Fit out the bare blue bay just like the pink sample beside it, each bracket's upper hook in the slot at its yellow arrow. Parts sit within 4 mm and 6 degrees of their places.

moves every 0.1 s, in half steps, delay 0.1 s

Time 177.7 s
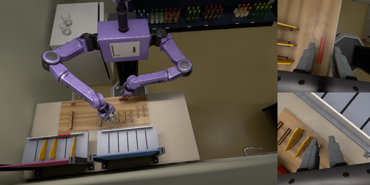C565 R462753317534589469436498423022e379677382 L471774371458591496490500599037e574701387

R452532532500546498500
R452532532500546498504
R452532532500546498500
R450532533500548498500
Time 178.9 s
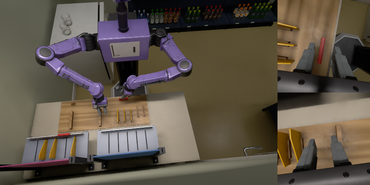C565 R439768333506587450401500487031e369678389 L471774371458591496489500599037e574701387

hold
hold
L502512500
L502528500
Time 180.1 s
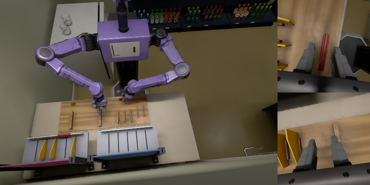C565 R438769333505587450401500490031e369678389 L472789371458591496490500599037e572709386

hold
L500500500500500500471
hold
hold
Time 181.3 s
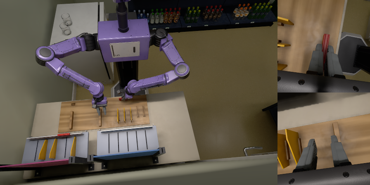C565 R438769333505587450401500490031e369678389 L472789371458591496490500599010e572708386

L504436491
R500500502 L510418481
L520408458498500500500e526458514
L529408435e527462516
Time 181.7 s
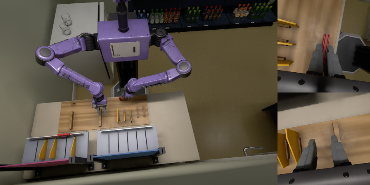C565 R438769333505587450401500490031e369678389 L473777368458591495490500599010e575702387

L539412416
L544414405
L548414402
L547414400
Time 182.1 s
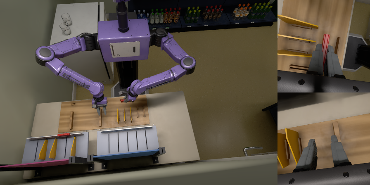C565 R439769333505587450401500490031e370678389 L480762354458591495490500599010e579696390

L547414398498500500500
L547416398
L547414398498500499500
L547416400
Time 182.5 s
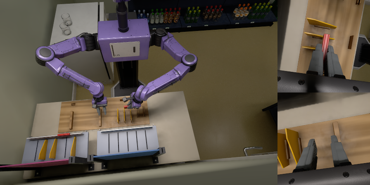C565 R439769333505587450401500490031e370678389 L488748336458591495490501599010e578691390

L547420398
L543430392
L536452386
L526476382
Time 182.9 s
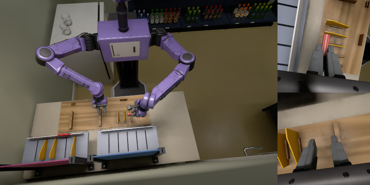C565 R439769333505587450401500490031e370678389 L495736319458591495490501599010e571687387

L517508401
L509530430
L505534462
L504524483
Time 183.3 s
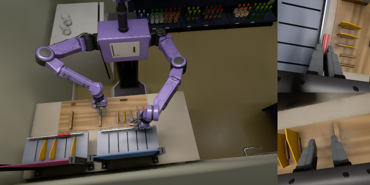C565 R438769333505587450401500490031e370678389 L497738305458591495490501599010e560690382

hold
hold
hold
hold
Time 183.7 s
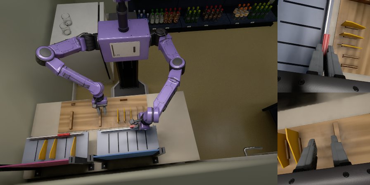C565 R439769333505587450401500490031e370678389 L498740304459591494490501599010e559691382

L499506502
L499512504502502501500
L499518504
L500520502
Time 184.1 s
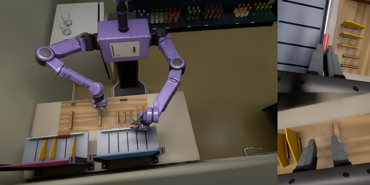C565 R438769333505587450401500490031e370678389 L498741304458591495490501600010e560691382

L501518496
L500514494
L500516494
L500520498
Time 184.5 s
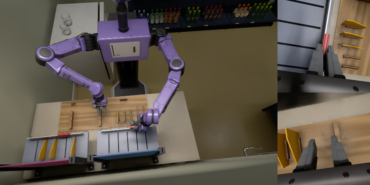C565 R438769333505587450401500490031e370678389 L498744304458591496491500600010e559693381

L500526500
L500528500
L502524500
L502518500
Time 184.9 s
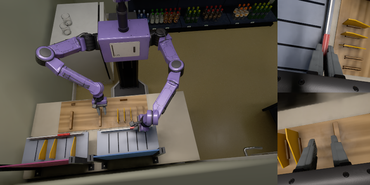C565 R439769333505587450401500490031e370678389 L498749304458591496491500600010e559695381

hold
hold
hold
hold
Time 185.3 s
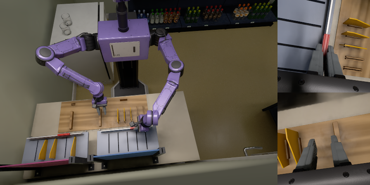C565 R438769333505587450401500490031e370678389 L498749304458591496491501600010e559696381

L500504500500500500503
hold
hold
hold
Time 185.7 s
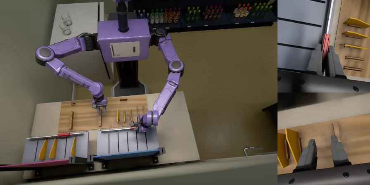C565 R439769333505587450401500490031e370678389 L498750304458591496491501600013e559696381

L499498502
L499498504
L501498504500500500507
L500500502
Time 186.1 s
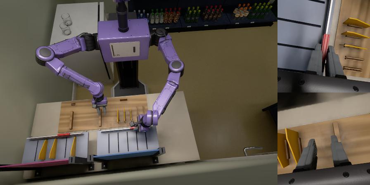C565 R438769333505587450401500490031e370678389 L498750304458591496491501600015e559696381

L500498500500500500508
L500488500
L500472500
L500446500
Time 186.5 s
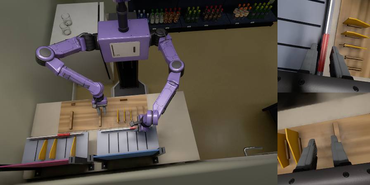C565 R438769333505587450401500490031e370678389 L498748304458591496491500600028e559695381

L500428500
L499428502
L500440502
L500464502
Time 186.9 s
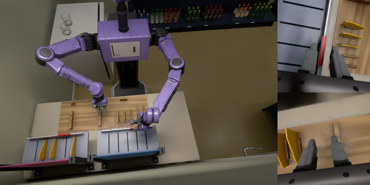C565 R438769333505587450401500490031e370678389 L498738304458591495490501600028e559691381

L500482500
hold
hold
hold
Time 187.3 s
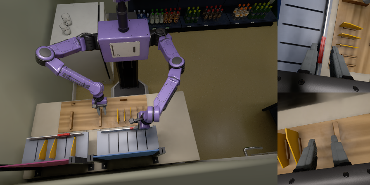C565 R439769333505587450401500490031e370678389 L498735304458591496490500600028e558689382

hold
R521500503 L502500510500492500500
R545500505 L508500523498484500500
R582498508 L514500538498470500500
R608496510 L517498551499460502500
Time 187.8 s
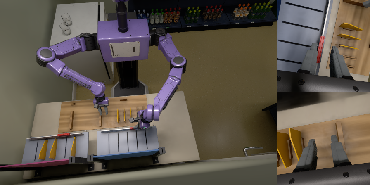C565 R444769334505587450401500490031e374677385 L498735307459591492483501598028e564688384

R616496512 L519498561499454502500
R604500513 L520498563499452502500
R570502509 L518502564499452502500
R536502505 L517506562499450502500
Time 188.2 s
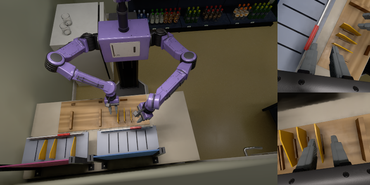C565 R462769335505587450401500490031e389676377 L502735317462590479457502590028e578686391

L518514555499450502500
L522524548499450502500
L525536541499452502500
L530546536499452502500
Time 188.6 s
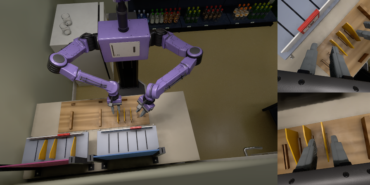C565 R463769336505587450401500490031e391677376 L505738325468589468433503574028e586685398

L530552532499450502500
L532554529499450502503
R500500500 L531554527499450502500
L531556527499450502500
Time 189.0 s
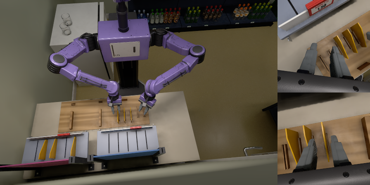C565 R463769336505587450401500490031e390677376 L511747330477588459415502552031e591687402

L531556527499450502500
L532558529497450503500
L532558529497450503500
L532556531499450502500
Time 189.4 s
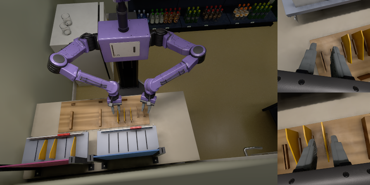C565 R463769336505587450401500490031e391677376 L516757335489587453403501526031e593689403

L532556531499450502500
L532556529499452502500
L527548524498460500500
L521536519498468500500
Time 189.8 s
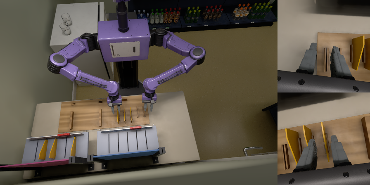C565 R463769336505587450401500490031e391677376 L521766340501587450400500498031e593692402

L514522513
L506510507500490500500
hold
hold
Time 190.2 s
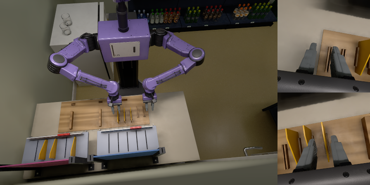C565 R463769336505587450401500490031e391677376 L523769341505587450401500490031e592693401

L500500500
hold
R500508500
R500522500
R501544498
R501566498
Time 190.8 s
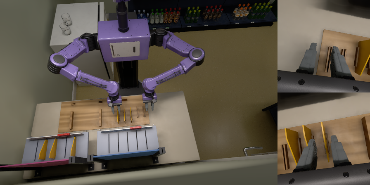C565 R463771336505587450401500490031e391678375 L523769341505587450401500490031e592693401

R501574498500500500495
R502570500
R502554500500500500492
R500538500
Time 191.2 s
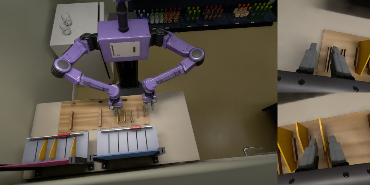C565 R464782335505587450401500490023e395685371 L523769341505587450401500490031e592693401

R500524500
hold
hold
hold
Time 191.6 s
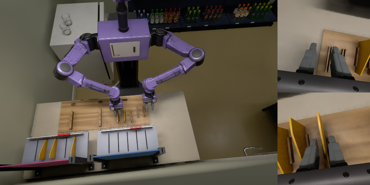C565 R464786335505587450401500490023e396687371 L523769341505587450401500490031e592693401

R500500500500500500477
hold
hold
hold
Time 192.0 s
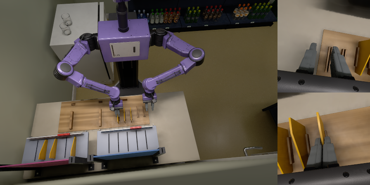C565 R464787335505587450401500490003e396687371 L523769341505587450401500490031e592693401

hold
hold
R500482502
R500462500
R500432498
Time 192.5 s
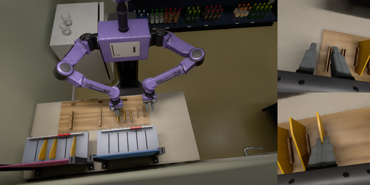C565 R464784335505587450401500490002e395686371 L523769341505587450401500490031e592693401

R500410494
R504390483
R506378474
R508372465498500500500
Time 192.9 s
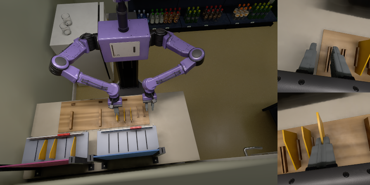C565 R464768333505587450401500490002e391677376 L523769341505587450401500490031e592693401

R509368461
R510368458
R510368456
R509374452
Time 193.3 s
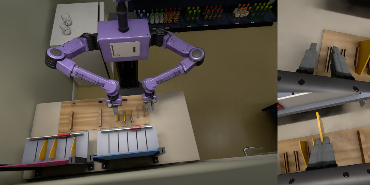C565 R466746326505586450401500490002e389668381 L523769341505587450401500490031e592693401

R509384444498502499500
R510404432
R512428415
R513456396
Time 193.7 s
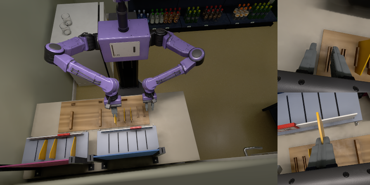C565 R467728315505586449400500491002e392664382 L523769342505587450401500490031e592693401

R514480381
R513498371
R513510369
R511524386
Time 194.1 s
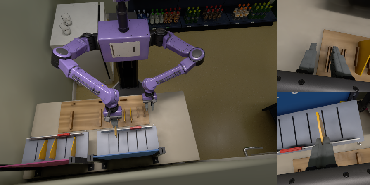C565 R470726295505586450400500491002e403669376 L523769341505587450401500490031e592693401

R508540409
R506558441
R502572468
R501576485
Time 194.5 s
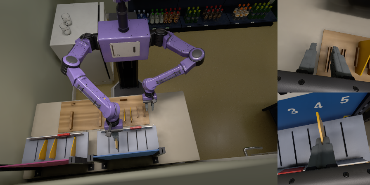C565 R471734282505586449400500491002e410677371 L523769341505587450401500490031e592693401

R499572494
R500552498
R500532500
hold
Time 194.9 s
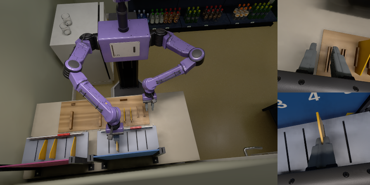C565 R471744282505586449400500491002e411682369 L523769341505587450401500490031e592693401

hold
hold
hold
R500506498500498502500
R500512498
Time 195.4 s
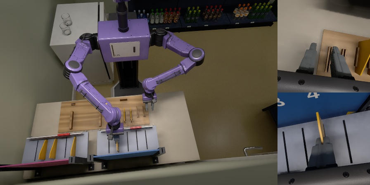C565 R471745282505586449400500491002e411682369 L523769341505587450401500490031e592693401

R501518498
R502520500
R502520500
R500520500
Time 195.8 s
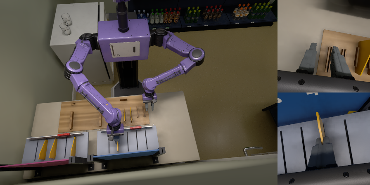C565 R471748281505586449401499490002e411683369 L523769341505587450401500490031e592693401

R500516500
R500514500502500500510
R502506500500500500506
R502502500
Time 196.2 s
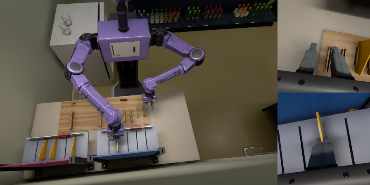C565 R471750281505586449400500490009e412685368 L523769341505587450401500490031e592693401

hold
hold
hold
hold
